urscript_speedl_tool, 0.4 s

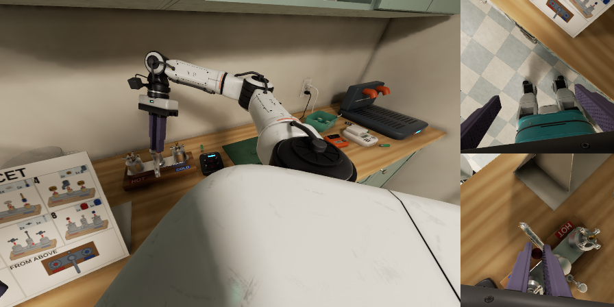R -256 324 429, -17 91 -37, -88 2 47, 18. L -231 168 -38, 0 100 0, 32 0 95, 128. Base. Head -71 39. Camera 492, 0 63 77, 100 0 0

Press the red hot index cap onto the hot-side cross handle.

speedl(in_tool([0.104, 0.219, 0.022, -0.07, 0.01, 0.16]), a=5) # right
rq_move(255) # right
speedl(in_tool([0.000, 0.000, 0.000, 0.00, 0.00, 0.00]), a=5) # left
rq_move(0) # left
set_base([0.000, 0.000, 0.000])
set_head([0.00, 0.00])
